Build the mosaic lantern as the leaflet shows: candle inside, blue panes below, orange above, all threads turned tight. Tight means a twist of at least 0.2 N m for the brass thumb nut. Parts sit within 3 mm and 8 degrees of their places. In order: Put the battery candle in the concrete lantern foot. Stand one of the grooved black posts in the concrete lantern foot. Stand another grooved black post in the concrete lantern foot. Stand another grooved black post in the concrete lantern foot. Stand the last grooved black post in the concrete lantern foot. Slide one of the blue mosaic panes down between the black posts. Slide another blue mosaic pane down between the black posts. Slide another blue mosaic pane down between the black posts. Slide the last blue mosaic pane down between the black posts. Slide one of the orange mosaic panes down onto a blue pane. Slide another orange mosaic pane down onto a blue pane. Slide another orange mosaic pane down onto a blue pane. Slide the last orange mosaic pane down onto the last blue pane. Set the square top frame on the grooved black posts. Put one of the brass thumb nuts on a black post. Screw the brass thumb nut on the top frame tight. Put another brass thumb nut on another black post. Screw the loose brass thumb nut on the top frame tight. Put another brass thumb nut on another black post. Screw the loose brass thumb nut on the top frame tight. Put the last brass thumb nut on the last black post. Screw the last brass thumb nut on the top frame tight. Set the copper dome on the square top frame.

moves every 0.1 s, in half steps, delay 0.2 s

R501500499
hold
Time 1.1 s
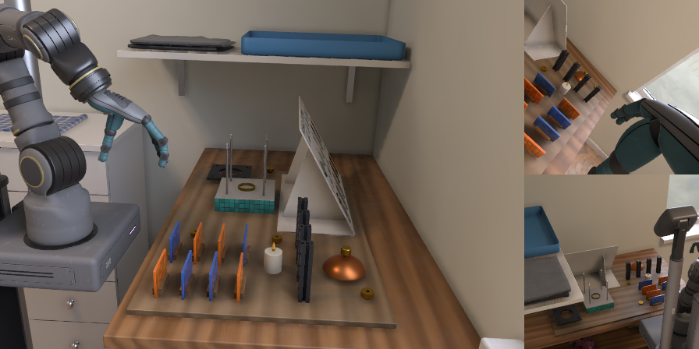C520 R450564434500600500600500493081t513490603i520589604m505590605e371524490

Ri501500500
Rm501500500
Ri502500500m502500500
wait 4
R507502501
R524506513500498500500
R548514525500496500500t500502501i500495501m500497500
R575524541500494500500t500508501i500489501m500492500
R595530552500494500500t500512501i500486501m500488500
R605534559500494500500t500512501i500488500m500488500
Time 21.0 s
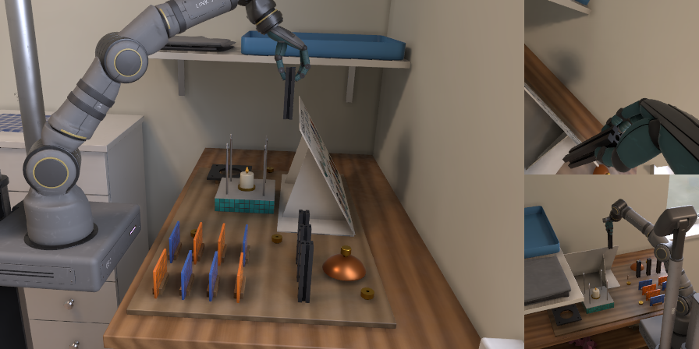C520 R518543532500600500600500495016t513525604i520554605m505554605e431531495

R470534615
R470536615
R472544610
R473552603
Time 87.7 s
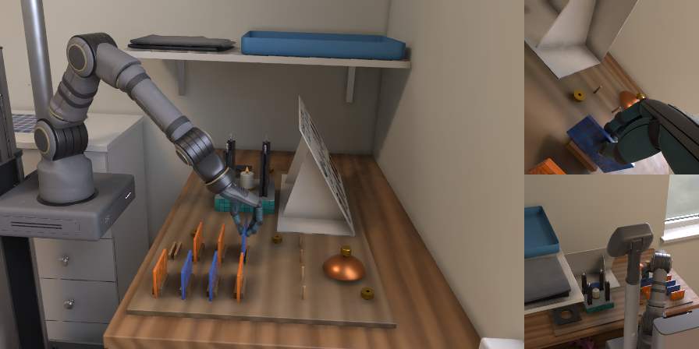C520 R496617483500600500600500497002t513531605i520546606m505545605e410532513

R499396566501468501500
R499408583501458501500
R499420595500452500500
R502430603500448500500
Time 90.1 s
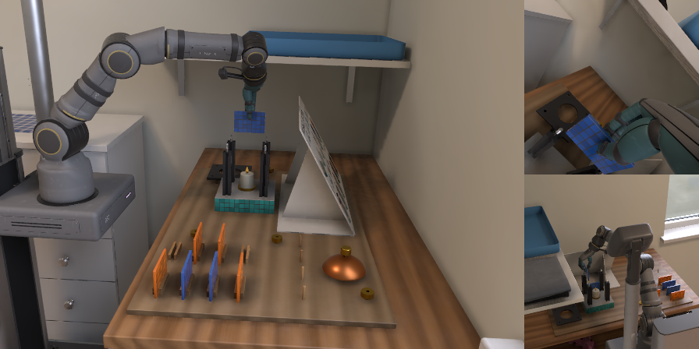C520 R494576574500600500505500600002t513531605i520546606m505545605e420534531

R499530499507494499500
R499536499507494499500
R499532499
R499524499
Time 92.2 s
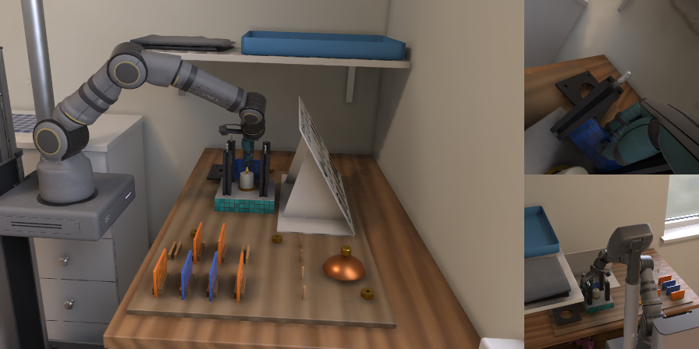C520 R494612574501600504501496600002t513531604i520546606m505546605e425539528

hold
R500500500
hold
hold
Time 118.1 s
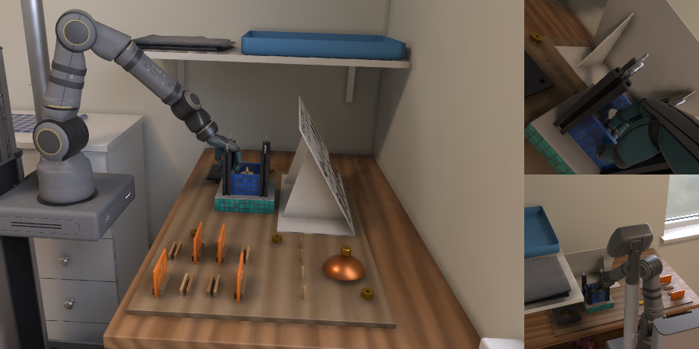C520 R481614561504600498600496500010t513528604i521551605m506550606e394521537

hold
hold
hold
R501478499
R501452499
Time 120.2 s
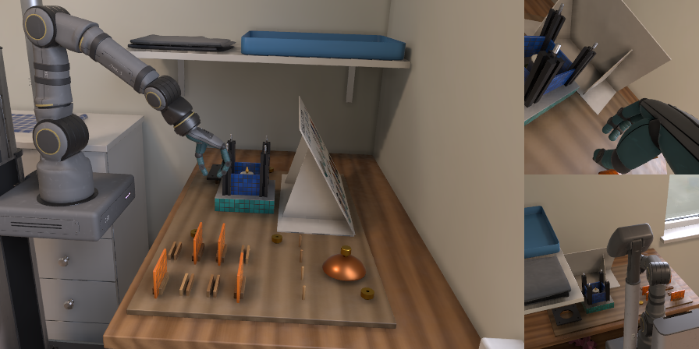C520 R474599514502600500600498497022t513522604i520557605m505557606e379519535

R484556394
R484554397500502500500
R487546414500502500500
R490534436
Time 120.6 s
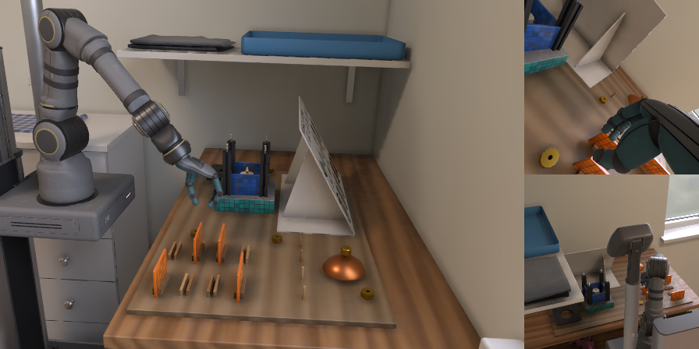C520 R471610494500600500600500496022t513522604i520557605m505557606e389520530

R496518465
hold
hold
hold
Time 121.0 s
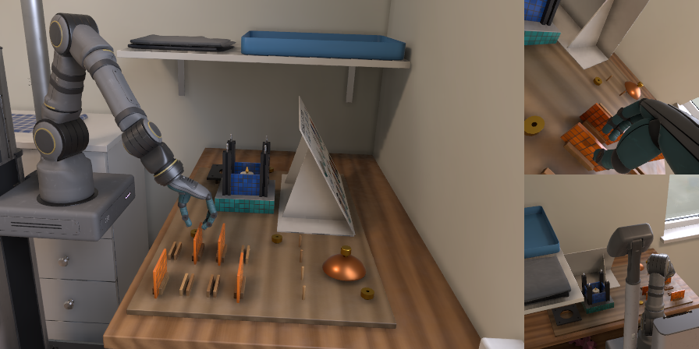C520 R469616483500600501600500495022t513522604i520557605m505557606e397523525

hold
hold
hold
R501502501
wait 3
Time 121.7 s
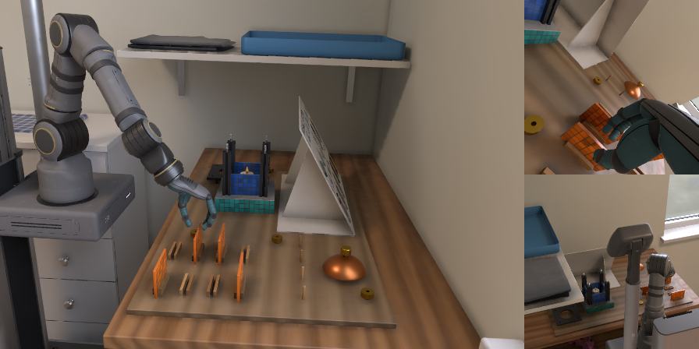C520 R469616483500600500600500495022t513522604i520557605m505557606e397523525

R503514497
R506530497501498501500t500503500i500497500m500497500
R504538499t500505500i500495500m500494500
R503532500
R500520500t500504500i500495500m500494500
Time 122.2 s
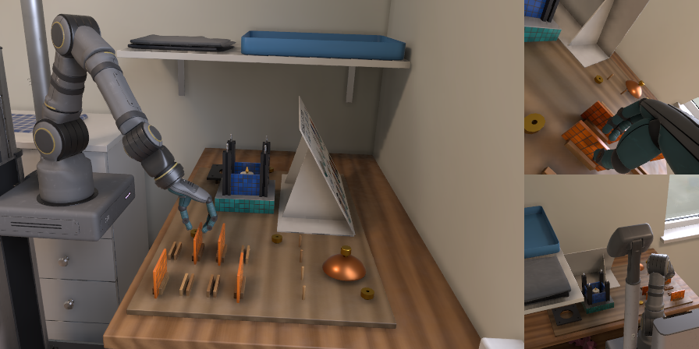C520 R469619483500600500600500495021t513523604i520556605m505556606e399524524

Rt500504500i500495500m500494500
Ri500495500m500494500
Rt500504500i500494500m500494499
Rt499504500i500494500m500494499
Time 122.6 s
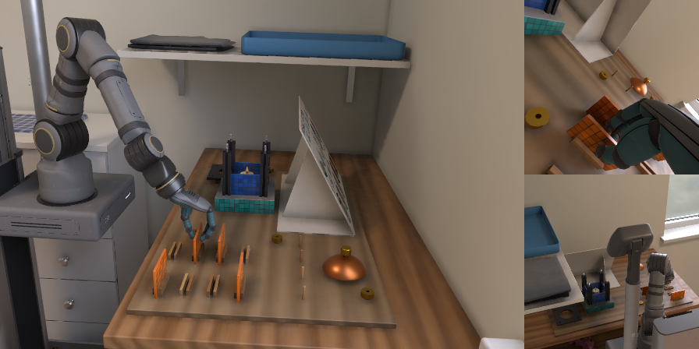C520 R470623483500600501600500496009t513528604i520550606m505549606e401525522

Rt499501500i500494499m500499499
Rt500503499i500499499m500498499
Rt501505498
Rt501507498i499499499m500497499
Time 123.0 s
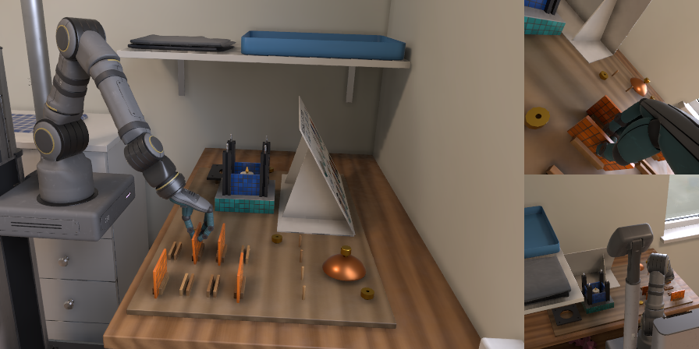C520 R470623483500600501600500496003t513530605i520545606m505545606e401525522

Rm500496499
Rt500505499
R500496500
R501476501
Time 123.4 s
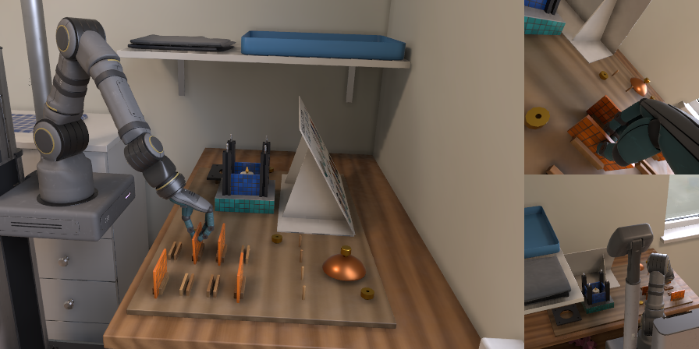C520 R470623483500600501600500496002t513531604i520545605m505545606e401525522

R506454508
R517432531
R530424558
R540422579
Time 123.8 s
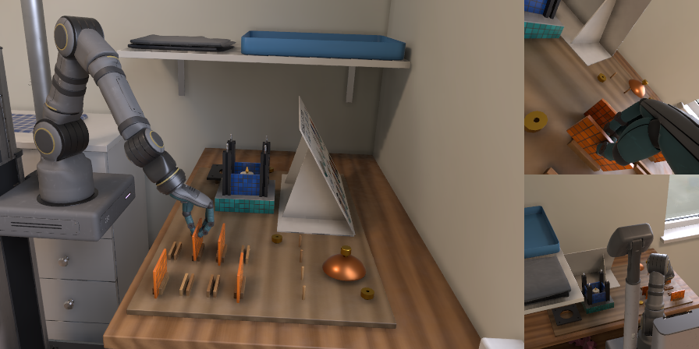C520 R470619484500600501600500496002t513530605i520545605m505544606e399524523

R544426589
R545432593
R547434595
R548436596
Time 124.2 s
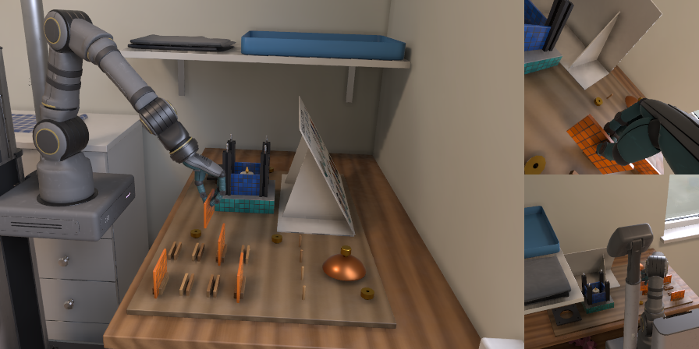C520 R476605497500600500600500496002t513530605i520545605m505544606e392521530

R548438596
R548440596
R548440596
R548442599
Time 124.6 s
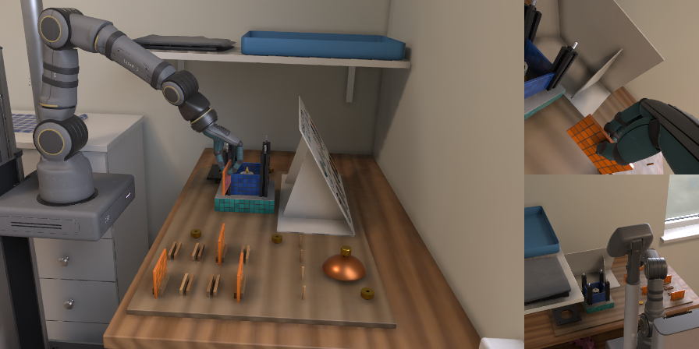C520 R485593515500600500600500496002t513530605i520545605m505544606e388520533

R550442600
R550446600
R550450600
R551458602
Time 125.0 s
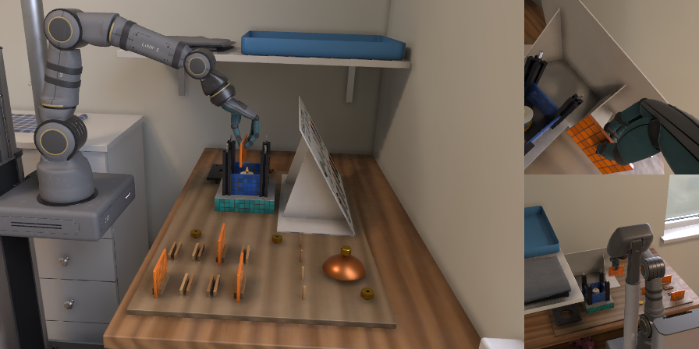C520 R494582534500600500600500496002t513530605i520545605m505544606e391520535

R550468600
R540490579
R527510555
R513516527
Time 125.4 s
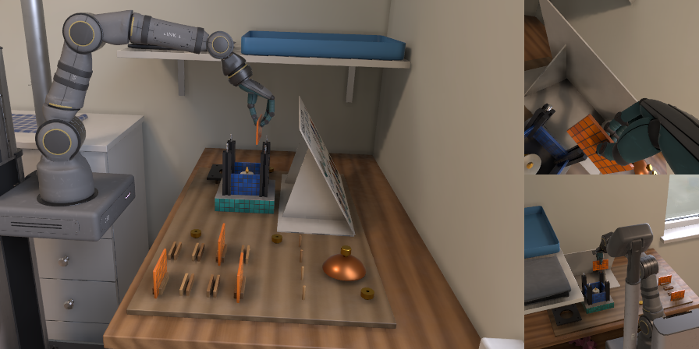C520 R503574553499600501600501496002t513530605i520545605m505544606e400523539

hold
hold
hold
hold
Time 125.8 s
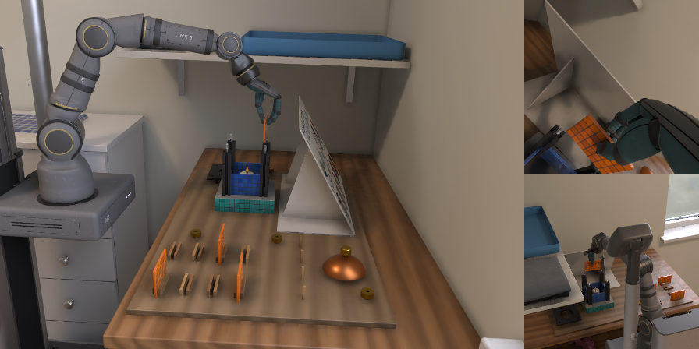C520 R507576560500600501600501496002t513530605i520545605m505544606e404525542

hold
R501498496
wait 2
R500500497
hold
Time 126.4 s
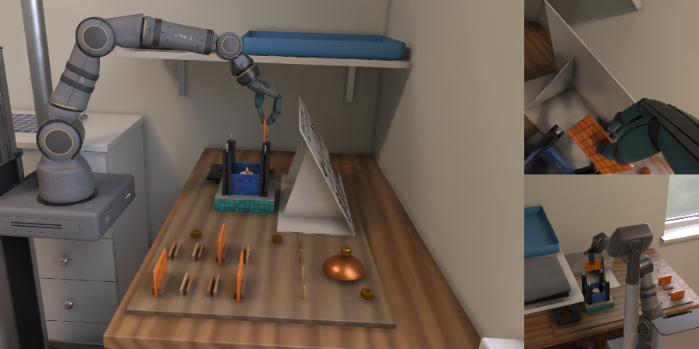C520 R507576560500600501600500496002t513530605i520545605m505544606e404525542

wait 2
R500514500497494500500
R500530503496488499500
R501538504496488499500
R501532501
R501524499500498500500
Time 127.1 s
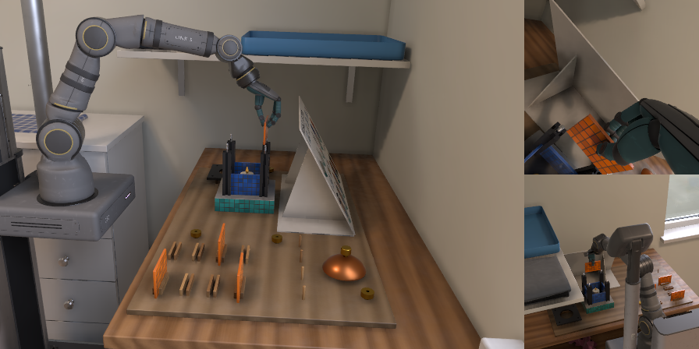C520 R507578560500600499600500499002t513530605i520545605m505544606e404525542

R500516497
hold
hold
hold
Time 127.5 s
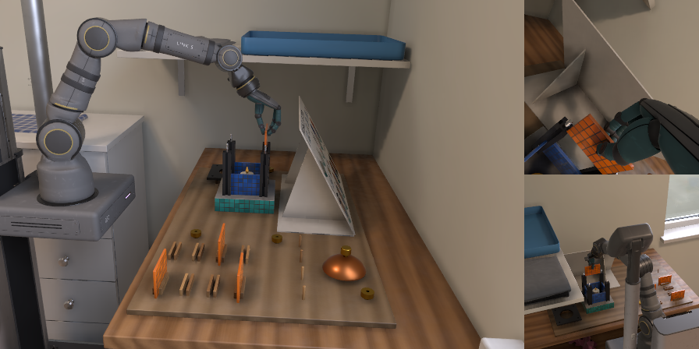C520 R507584561500600499600500502002t513530605i520545605m505544606e405525542

R500524500
R500548500
R500564500
R499560499
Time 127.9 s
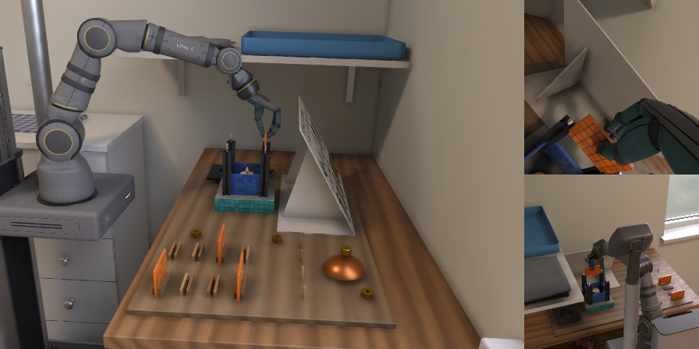C520 R507586561500600499600500502002t513530605i520545605m505544606e405525542

R499546499499500499500
R500530497
R501514499
hold
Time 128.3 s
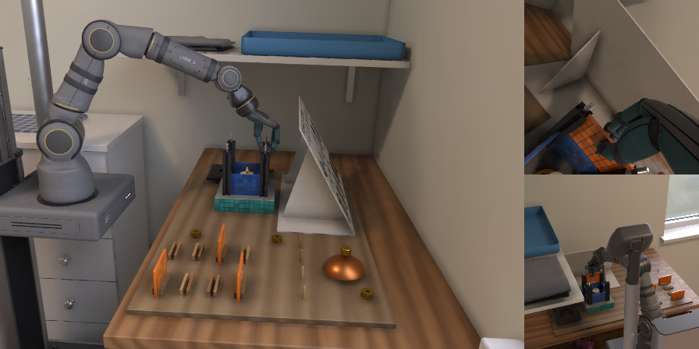C520 R507597561501600498600499502002t513530605i520545605m505544606e407526543

R499500499
hold
hold
Rt501504499i500499500
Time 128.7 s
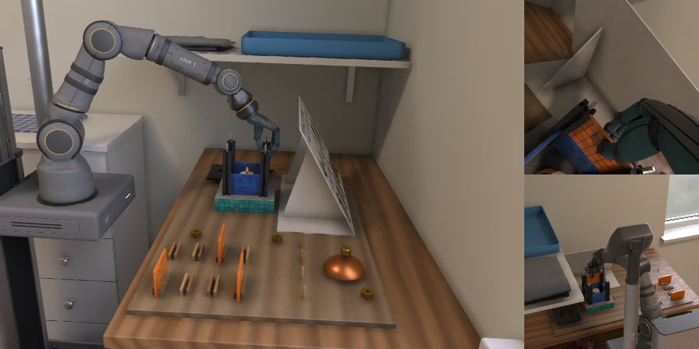C520 R507598561501600498600499502002t513530605i520545605m505544606e407526543

Rt500501500m500499500
R501498499t500499500i500501500m500501500
Rt500499500m500501500
Rt500498500i500502500m500502500
Rt500497500i500503500m500503500
Rt500495500i500506500m500507500
Ri500506500m500508499
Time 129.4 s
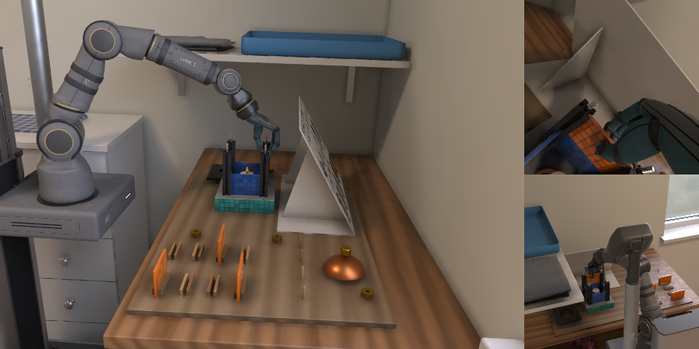C520 R507598561501600498600499502006t513528605i520547605m506546606e407526543

Rt500498500m500506499
hold
hold
hold
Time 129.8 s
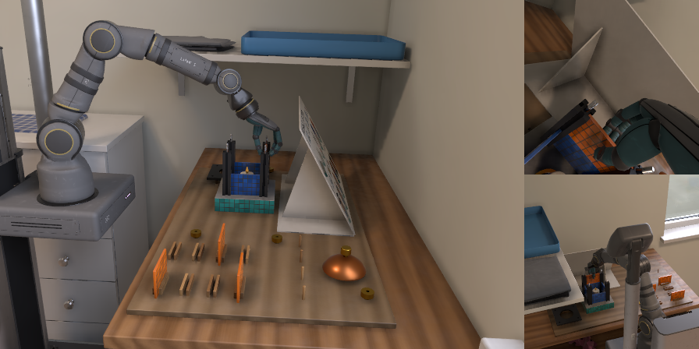C520 R507598561501600498600499502016t513524605i520553605m506554605e407526543

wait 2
R499476499
R500450497
R499418490
R494404477t500499500i500502500m500501500
R483420443t500497500i500503500m500502500
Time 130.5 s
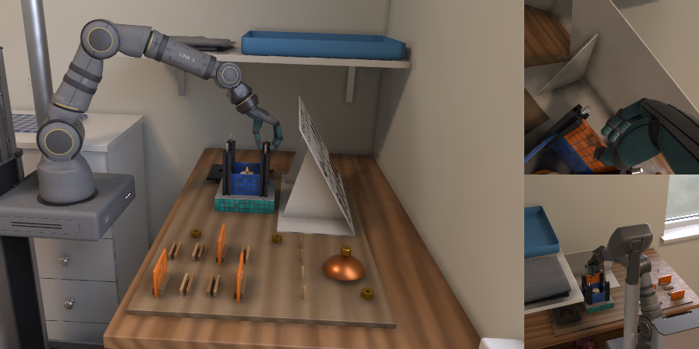C520 R507592560501600498600499502017t513524605i520553606m506554605e406526543

R473454414501502501500m500502500
R466500393
R466530390501504501500
R466552390
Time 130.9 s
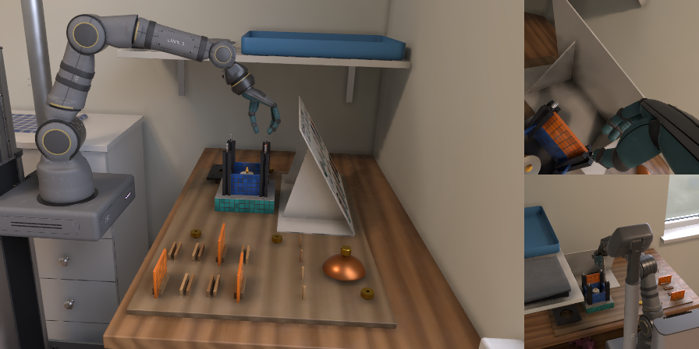C520 R503580549501600498600499501021t513522605i520556606m506556605e400523539

R466558390
R466560390501502501500
R466560393501504501500
R466562393
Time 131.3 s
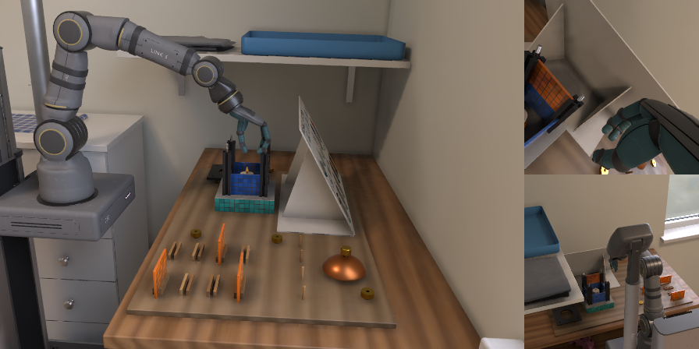C520 R497589529500600499600500500022t513522605i520556606m506556605e396521535

R466562393500502500500
R466562393500502500500
R466560393
R466560393500504500500
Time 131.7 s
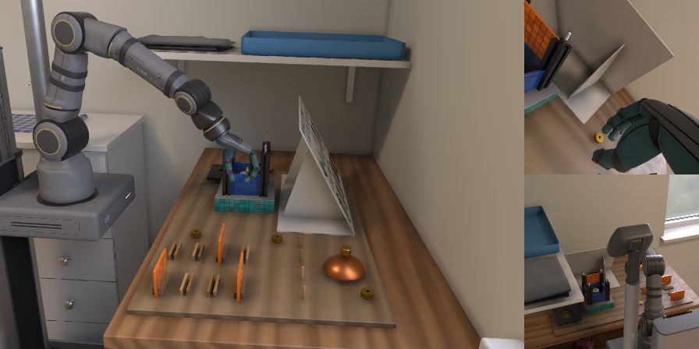C520 R490601509500600500600500498022t513522605i520556606m506556605e396522531

R469558395
R473550414
R480538435
R489520463
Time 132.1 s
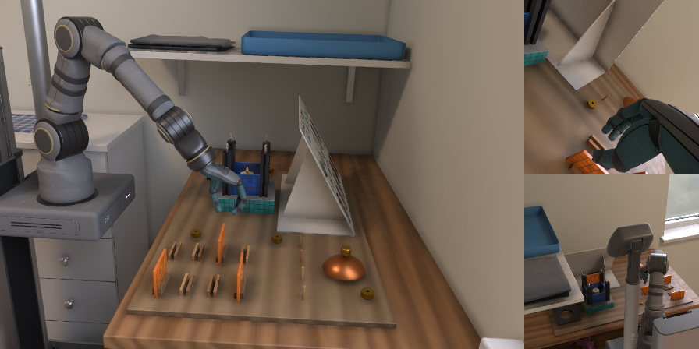C520 R484612489500600500600500496022t513522605i520556606m506556605e400524523

R496508484
hold
hold
hold
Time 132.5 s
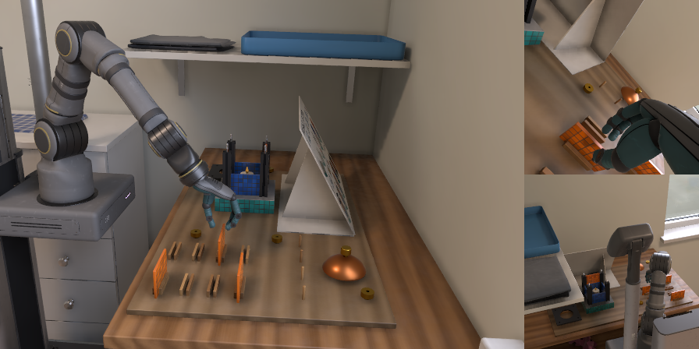C520 R482616483500600500600500496022t513522605i520556606m506556605e403526519

hold
hold
R501500501
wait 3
R503516500
R503532500t500505500i500497500m500497500
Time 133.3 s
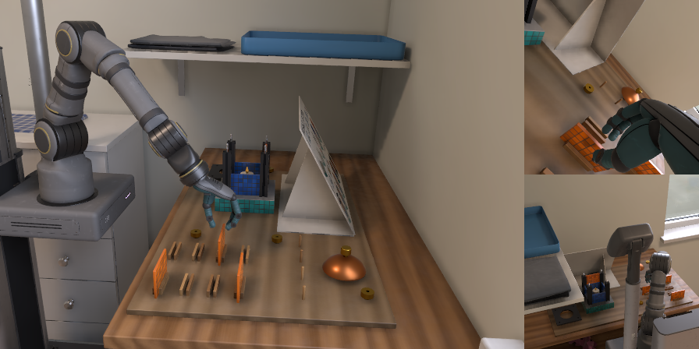C520 R482616483500600500600500496022t513522605i520556606m506556605e403526519

R503540500t500507500i500494500m500495500
R501534499t500507500m500495500
R501522499t500507500i500494500m500495500
Rt500506500i500494500m500495500
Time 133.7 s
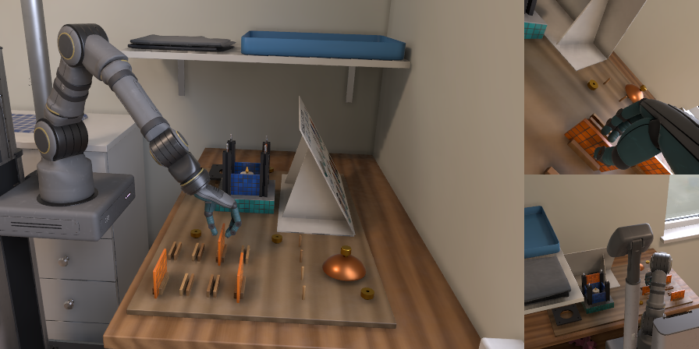C520 R483621483500600500600500496014t513526605i520553606m506553605e404527517

Rt500506500i500494500m500495500
Rt500506500i500493500m500495500
Rt500502499i500498499m500494500
Rt500506498i499497499m500498499
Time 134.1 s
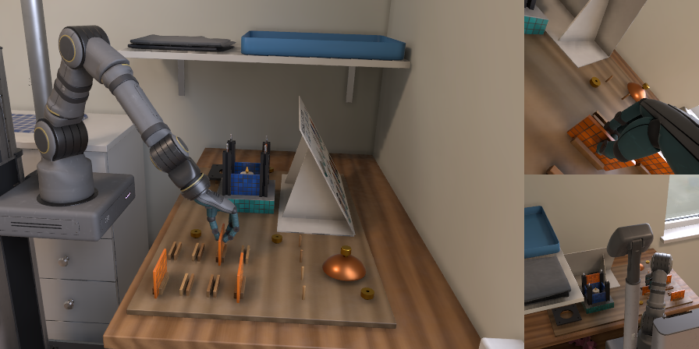C520 R483623483500600500600500496003t513532605i520547606m506548606e405528515

Rt500508497i499497498
hold
Rt500507498
hold
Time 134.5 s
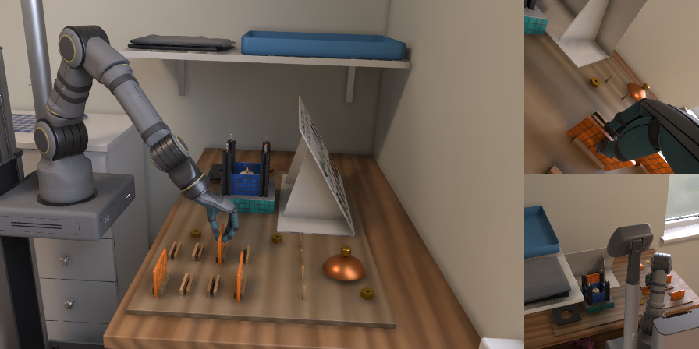C520 R483623483500600500600500496002t513532605i520546606m506547606e405528515

hold
R500474500
R501444501
R503410508501496501500
R503392520501490501500
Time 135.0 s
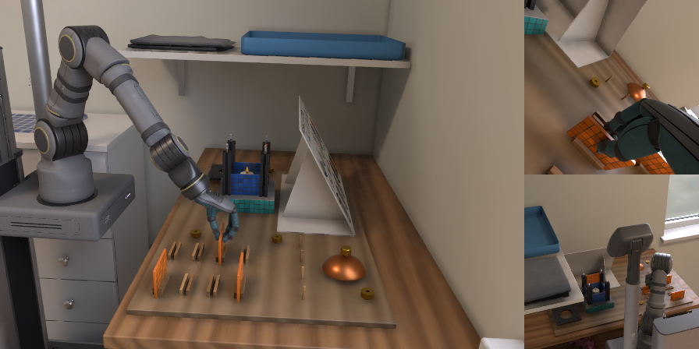C520 R483622483500600500600500496002t513533605i521546606m506547606e405528516

R506386537500482500500t501506498m499497498
R507388555500472500500
R513398575500464500500
R514410588501456501500
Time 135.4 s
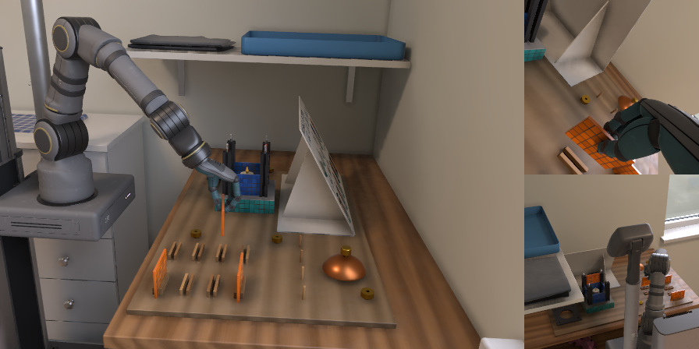C520 R483604486500600500600500502002t513533605i521546606m506547606e399524523

R516424600500450500500
R517434607500446500500
R518446615500442500500
R517454619501440501500
